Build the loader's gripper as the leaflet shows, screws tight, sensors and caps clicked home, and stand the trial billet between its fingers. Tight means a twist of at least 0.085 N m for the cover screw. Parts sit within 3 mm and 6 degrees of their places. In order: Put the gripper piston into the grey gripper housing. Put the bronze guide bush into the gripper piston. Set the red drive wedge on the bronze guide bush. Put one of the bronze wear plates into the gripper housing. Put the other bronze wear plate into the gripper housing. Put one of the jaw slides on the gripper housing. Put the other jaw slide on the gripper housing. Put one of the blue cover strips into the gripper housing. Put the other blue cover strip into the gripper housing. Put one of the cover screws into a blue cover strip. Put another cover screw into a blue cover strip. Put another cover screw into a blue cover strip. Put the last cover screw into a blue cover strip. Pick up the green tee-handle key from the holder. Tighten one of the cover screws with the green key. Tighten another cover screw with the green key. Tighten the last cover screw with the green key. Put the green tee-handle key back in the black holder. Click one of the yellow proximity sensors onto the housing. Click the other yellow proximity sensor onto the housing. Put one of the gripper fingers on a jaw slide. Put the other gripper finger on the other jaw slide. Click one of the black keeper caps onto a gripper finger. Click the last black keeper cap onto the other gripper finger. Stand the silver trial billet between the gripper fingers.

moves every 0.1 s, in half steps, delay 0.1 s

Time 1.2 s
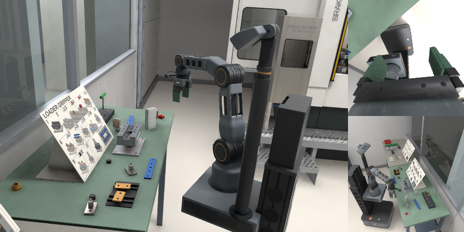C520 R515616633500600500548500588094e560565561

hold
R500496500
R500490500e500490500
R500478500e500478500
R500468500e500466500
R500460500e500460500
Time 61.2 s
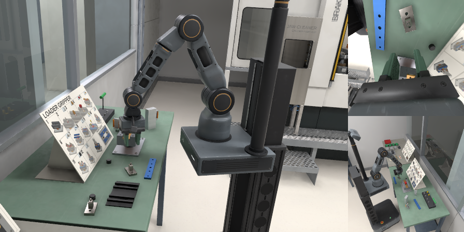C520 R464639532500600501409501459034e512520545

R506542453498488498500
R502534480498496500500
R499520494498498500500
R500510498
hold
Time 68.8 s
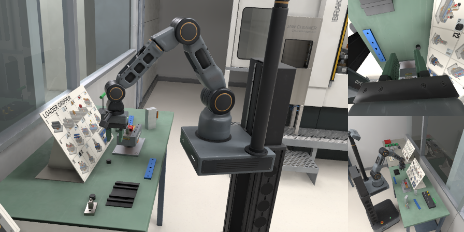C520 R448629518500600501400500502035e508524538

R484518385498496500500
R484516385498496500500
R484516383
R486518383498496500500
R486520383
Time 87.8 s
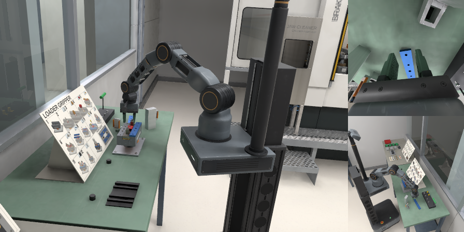C520 R447656643500600501400500494040e496551600

R502524498
R502524498
R500522498
R500516500
R500508500
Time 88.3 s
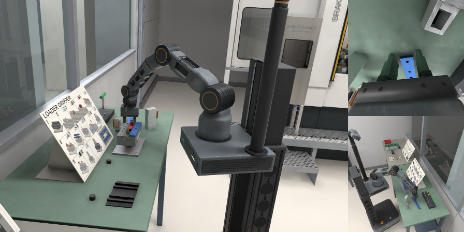C520 R448662643500600500400500494040e495555601

R500502500
hold
R500500500498502502476
hold
R500500500500500500500
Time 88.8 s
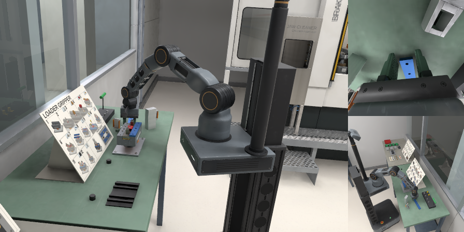C520 R448663643499600500400499495040e495555602

hold
hold
hold
hold
hold
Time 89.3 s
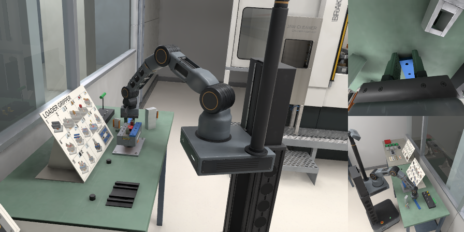C520 R448663643500600500400500495028e495555602

hold
hold
R502498500
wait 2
R500500502
hold
R500496500
R500482500
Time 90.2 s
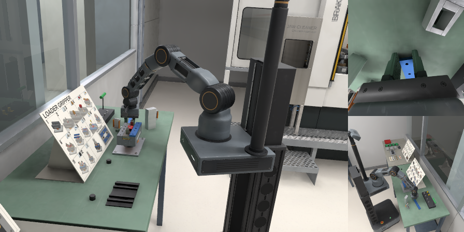C520 R448663643500600500400500495028e495555602

R500464500
R500438500
R500414498500502500500
R500394498500504500500
R501388492500504500500
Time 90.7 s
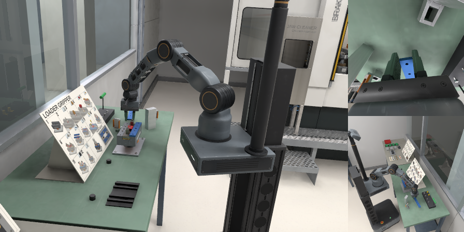C520 R448647643499600500400499496028e500543597

R501402466500504498500
R500422434500504498500
R500454406500504500500
R500480390500504500500
R500496382500504500500
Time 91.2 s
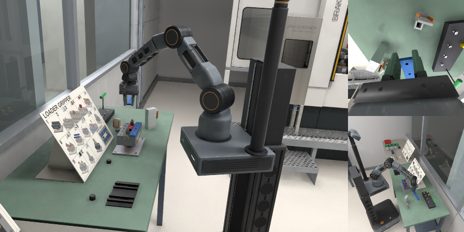C520 R448627627499600500400499500028e506529584

R502500381500504500500
R502502381498504500500
R502502383498504500500
R500500384500504500500
R500500382500504500500
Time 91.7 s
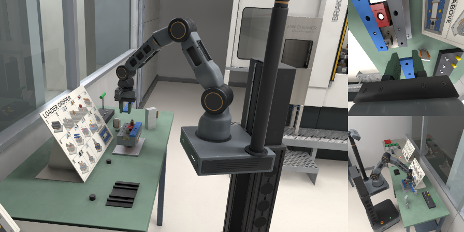C520 R448627595500600500400499504028e509522569

R500502382500504500500
R500506386498504500500
R500524406498504500500
R500542432
R501544462
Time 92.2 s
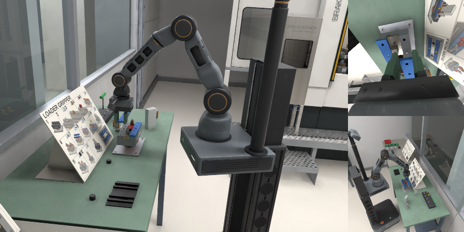C520 R447630566499600500400499507028e508522559

R501534486
R500518498
R498508500
hold
hold
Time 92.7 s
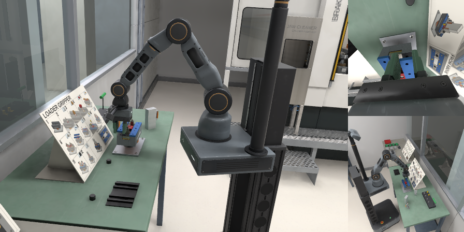C520 R447636563499600500400499507028e505523559

hold
R500502500502502500500
R500504500
R500506500
R500508500
R500508500
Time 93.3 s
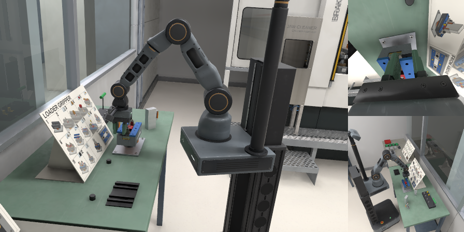C520 R447637563499600500400499508028e504524558

R500508500
R500508500
R500508500
R500508500500500500510
R500504500500500500507
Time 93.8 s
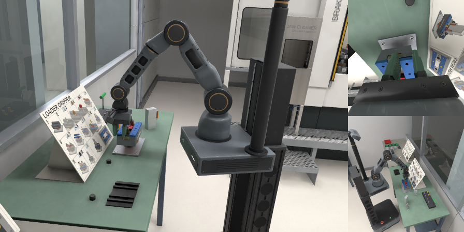C520 R447640563499600500400499508028e502525559

hold
hold
hold
hold
hold
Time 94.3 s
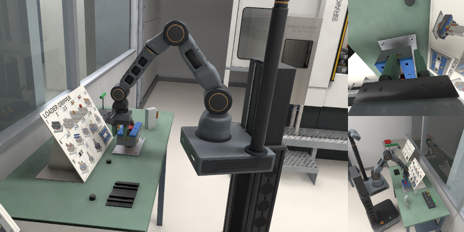C520 R447640563499600500400499508035e502525558

hold
R500482500
R500462502
R500444504500502500500
R495434510500506500495
R477436538500522500500
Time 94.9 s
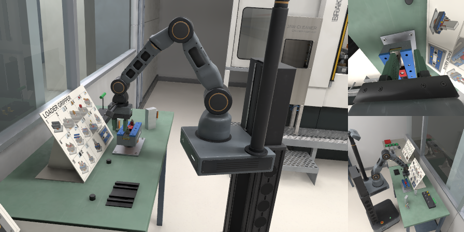C520 R447629564499600500401499510035e509521559

R460448568498538502500
R446470591498548504500
R441488604500552504500
R441498606500554504500
R441502606499554506500
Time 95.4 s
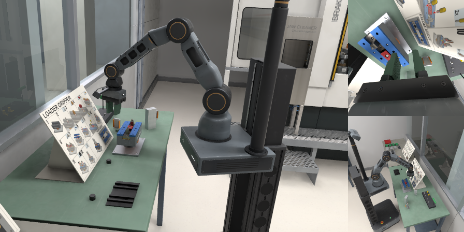C520 R433621588496600500414497552030e504525568

R439502608499554506500
R439502608499554506500
R439502606497556506500
R439502606497554506500
R439504608496554504500
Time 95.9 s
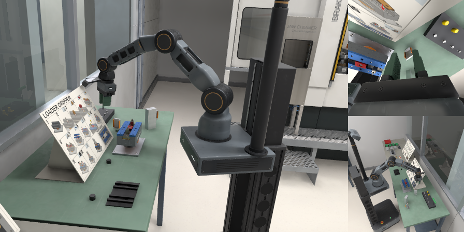C520 R418621617491600500451496587030e493540582

R441512604496554504500
R451546583497554506500
R465582559497554506500
R479598532496546504500
R491592511496536504500
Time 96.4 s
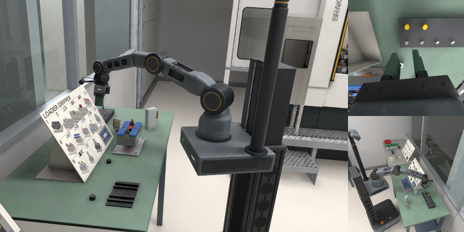C520 R407636637488599501498499600030e484566594

R496568500498522504500
R500544500498510502500
R500522500
R500510500
hold
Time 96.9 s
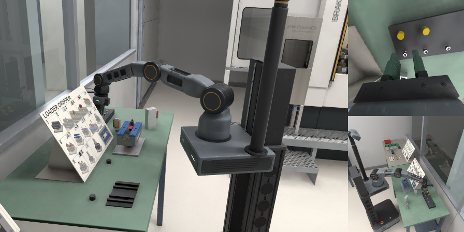C520 R407647637487599500508501600030e483572595

hold
hold
R500508496502500502495
R499518494
R499522494
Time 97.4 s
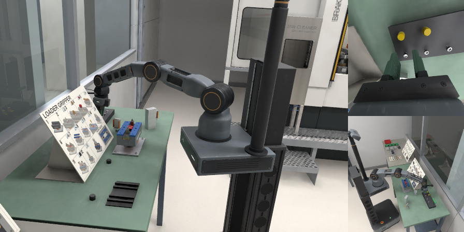C520 R407649636486599502508500600030e483572594

R500524498
R500520498
R500514500
R500508500
hold
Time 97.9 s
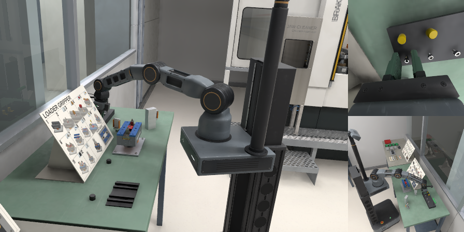C520 R407653636486599501508500600025e482574594

hold
R500500500500500500475
hold
hold
hold
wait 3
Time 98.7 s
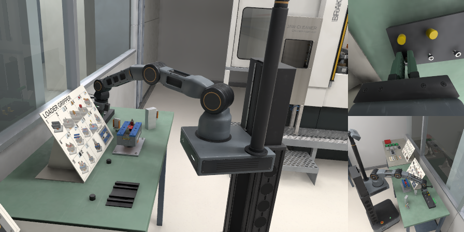C520 R407653636486599501508500600009e482574594

hold
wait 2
R500484498
R504466496
R521452482
R541448466
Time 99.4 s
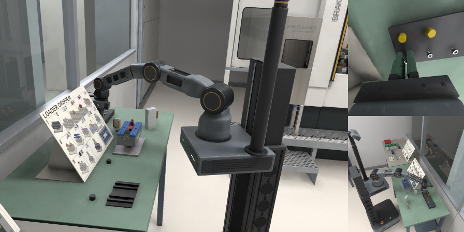C520 R407649635486599502508500600008e483567593

R564444446
R580448433
R588454426
R590458426
R590462426
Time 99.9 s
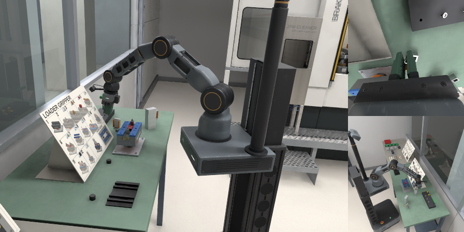C520 R426635619485599502508499600008e497536583

R588468426
R580482431
R569498440
R545512462
R523520482
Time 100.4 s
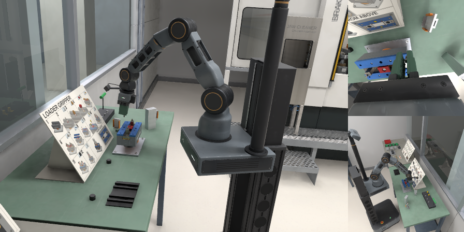C520 R447630601486599502508499600008e511522573

R508518495
R502510498
hold
hold
hold
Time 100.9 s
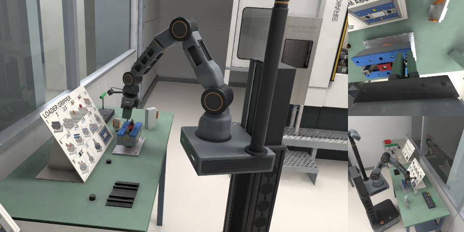C520 R449633599486599501508500600008e510523573

hold
R500504502
R498506502
R498506500
hold
R498504500
R498506500
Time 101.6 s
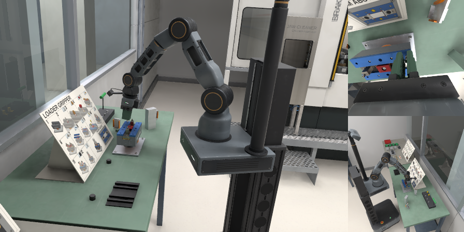C520 R449634599486599501508500600008e509523574

R498508500
R500508500
R502508500
R502508500
R500508500
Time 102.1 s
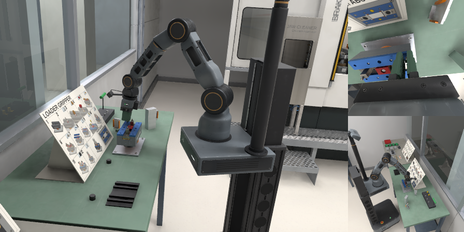C520 R449636599486599501508500600008e508524574

R500508500500498500510
R500504500500498500509
hold
hold
hold
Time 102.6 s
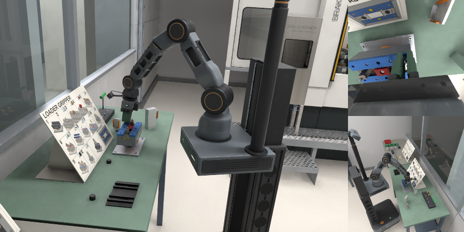C520 R449637599486599501507500600013e507525575

hold
hold
hold
R500484500
R498466502
R489454513500502500500
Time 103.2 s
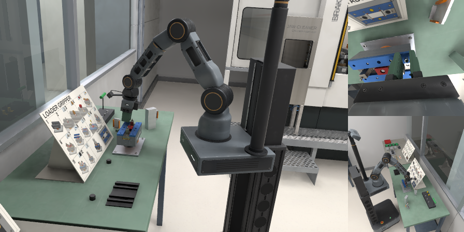C520 R448634600486599501507500600017e509523574

R477454530500504500513
R455472558500506500500
R437496580500508500500
R427514589500508500500
R427520587500508500500
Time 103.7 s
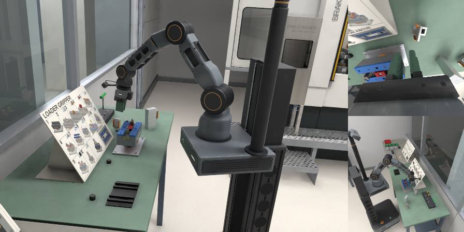C520 R436629616486599502513500599026e503530581

R429524586502510500500
R427528589502510500500
R429534588500510500500
R431538584500508502500
R442544571502508502500
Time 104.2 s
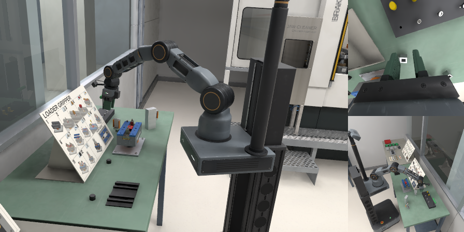C520 R417637640487599503521500598030e489556594

R455550554502508502500
R473544532
R489532515
R496518504
R498510500
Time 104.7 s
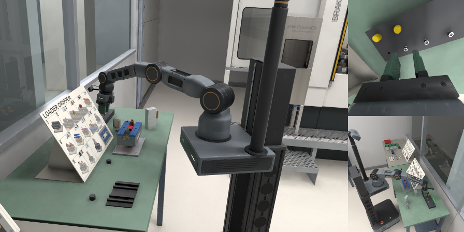C520 R411647648487599504525499597030e485575599

R498504500500500500500
hold
hold
R500510500500500500495
R500518500
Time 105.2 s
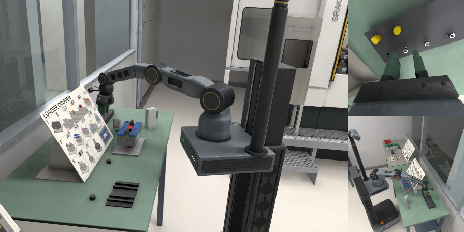C520 R411648648487599504525499597030e485577599

R500524500
R500524500
R500520500
R500516500
hold
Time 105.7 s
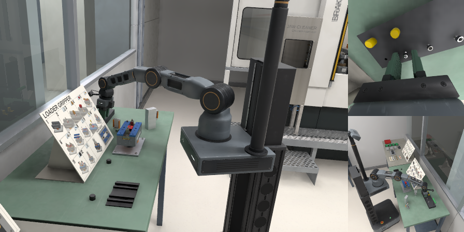C520 R411653648487599504525499597025e484580599

hold
R500500500500500500475
hold
hold
hold
hold
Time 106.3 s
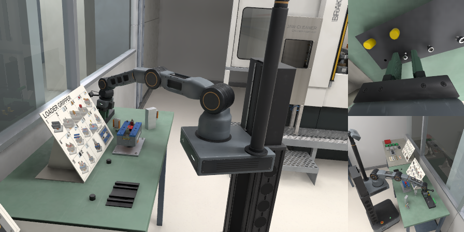C520 R411654648487599504525499597015e484581599

hold
hold
hold
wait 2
R500486500
R502470496
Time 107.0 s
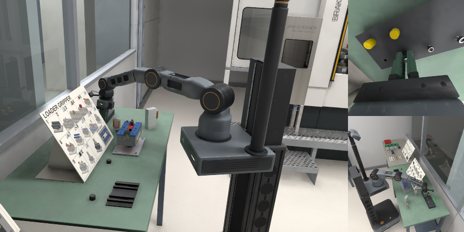C520 R411653648487599504525499597008e484580599

R517454484500498500500
R534448471500496500500
R552446455498494500500
R567452440498494500500
R578460431500494500500
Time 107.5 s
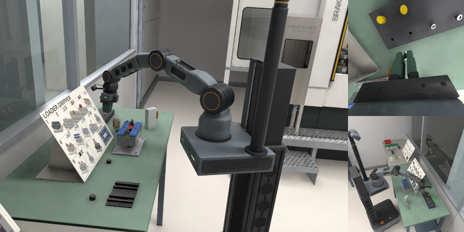C520 R421640639486599503521500598008e491552594

R584464426500492498500
R584468426498492498500
R584470426498492498500
R584472424500492498500
R584472424500492498500
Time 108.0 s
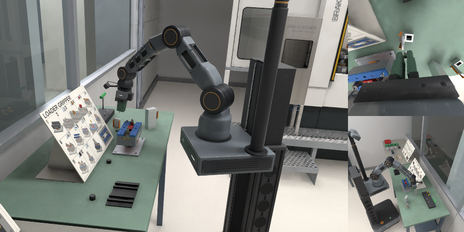C520 R446630616486599503513499599008e506528582

R584476424498492498500
R584484426498494498500
R575502435500494498500
R560518447500494498500
R535526467
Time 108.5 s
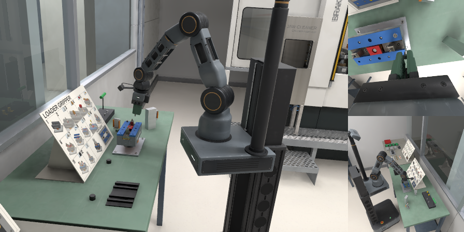C520 R464629600486599502508499600008e521517571

R515526487
R504518496
R502510498
hold
hold
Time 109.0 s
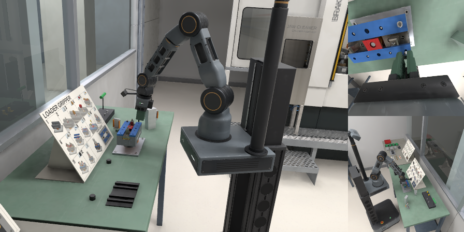C520 R466633598486599501508500600008e519517572

hold
R498502502
R498504502
R498506502
R500504500
R500504500
R498504500
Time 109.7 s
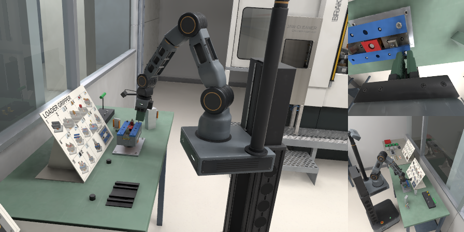C520 R466634598486599501508500600008e518518572

R496506500
R498508500
R500508500
R502508500
R502508500
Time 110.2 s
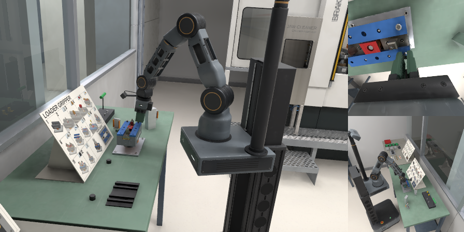C520 R465636598486599501508500600008e517519573

R500510500
R500508500500500500510
R500502502500500500508
hold
hold
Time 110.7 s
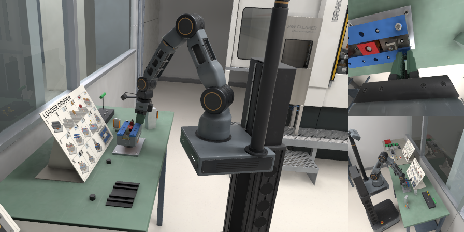C520 R465637598486599501507500600008e516519573

hold
hold
R500500500
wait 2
R500482498
R500464498
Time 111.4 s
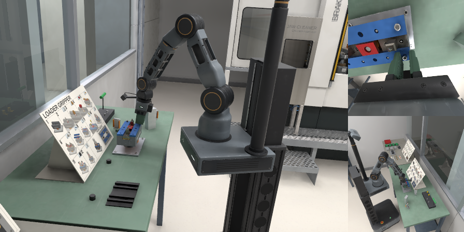C520 R465637598487599501508500600017e517519573

R500460500
R500466500
R500478500
R500490500
hold
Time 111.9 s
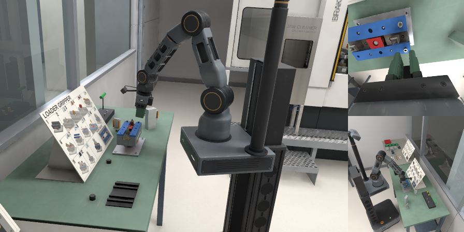C520 R465629598486599501508500600017e522516570

hold
hold
B499500499
B498500493
B496500482
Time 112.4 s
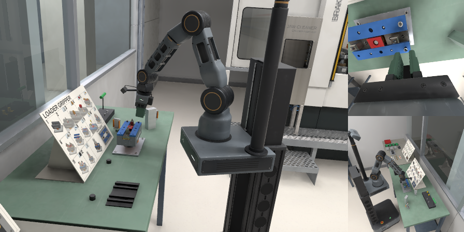C520 R466629599486599501508500600017e522516571

B493500468
R500498502 B490500456
B487501444
R500500502 B485501434
B483501426
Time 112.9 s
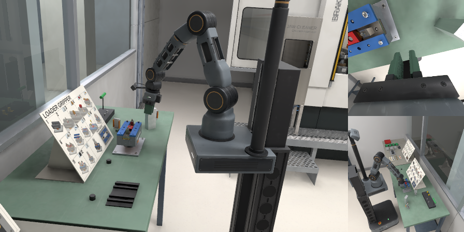C520 R479629615487599503524500597017e530516578

B482502421
R502500500 B481502416
B480502416
B480502418
B481502421
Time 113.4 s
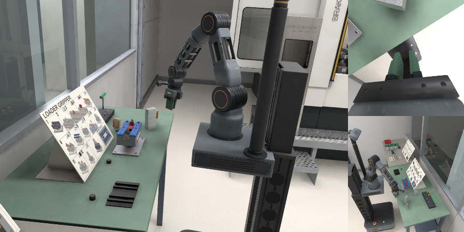C520 R508629637488599507550500587017e547516587

B483502427
B485502435
B487501445
B489501457
R498500500 B492501470
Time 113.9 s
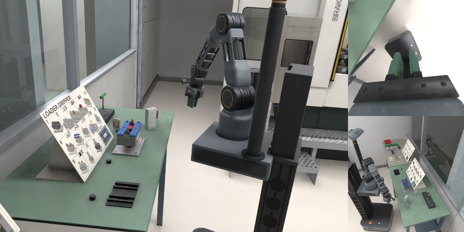C520 R534629649490599509568500573017e561516592

B496501483
R498500500 B500501493
R498500498 B508501489
B519500475
B531500458
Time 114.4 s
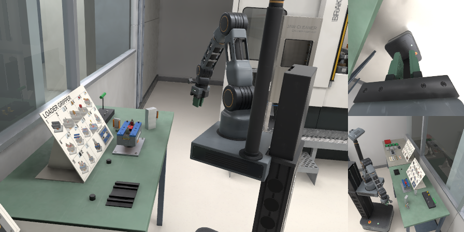C520 R538629653491599510573500569017e561516594

R498502504 B540499446
B545498437
B549498431
B550498430
B548498432
